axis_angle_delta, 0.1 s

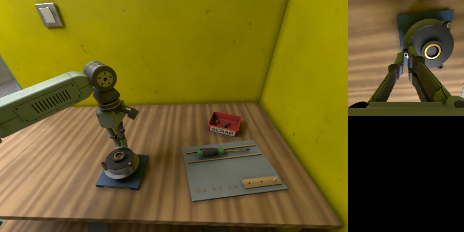R 696 176 101, 0 0 -100, -99 -13 0, 7. Base. Camera 359 -165 511, 75 30 -58, 33 -94 -6

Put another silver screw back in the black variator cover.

position: 0.0 0.0 -0.5; gripper: 0.0
base: 0.0 0.0 0.0
